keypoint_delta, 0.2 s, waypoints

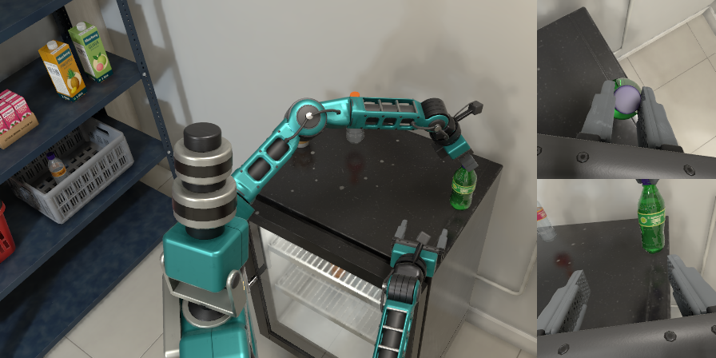R 246 1107 872, 38 22 90, 92 0 -39, 83. L 382 1059 1048, 50 86 12, 22 0 -98, 26. Camera 1230, -8 71 70, 99 11 0

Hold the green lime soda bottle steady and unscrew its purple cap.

R500499499499500501499501502 L482493483499498511505498490
